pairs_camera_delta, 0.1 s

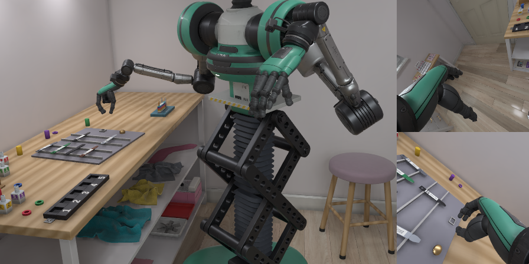R -403 -94 1840, 0 95 32, -96 -8 26, 20, tips 15 29 124, 24 64 125, 6 65 125, -10 40 66, -21 39 60. L 167 -59 945, 4 95 31, 79 -22 58, 96, tips 15 12 123, 21 -106 124, 4 -106 125, -13 -107 122, -28 -104 102. Base. Camera 576, -4 -95 -31

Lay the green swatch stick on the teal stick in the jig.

R: position x=-29 y=+15 z=-42 rotation rx=+0.1 ry=+0.4 rz=+0.2 thumb thumb_x=+0 thumb_y=+0 thumb_z=+0 index index_x=+0 index_y=+0 index_z=+0 middle middle_x=+0 middle_y=+0 middle_z=+0 ring ring_x=+0 ring_y=+0 ring_z=+0 little little_x=+1 little_y=+0 little_z=-1 | L: position x=+0 y=+0 z=+0 | base forward=+0 left=+0 turn_left=+0.0
